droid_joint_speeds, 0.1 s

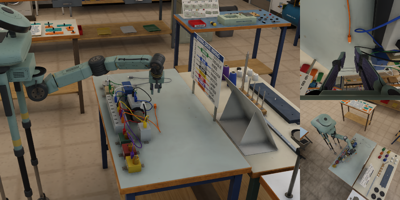R joints -15 105 88 48 -75 -113 -109, 891 -10 134, 5 43 -90, -99 15 2, 26. Torso joints 583. Base. Camera 565 -1771 1060, 14 86 -49, 99 -16 1

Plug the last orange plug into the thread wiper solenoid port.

[-0.09, -0.16, 0.18, 0.24, -0.09, 0.18, -0.28, 0.78, 0.001, 0.000, 0.000, 0.00]
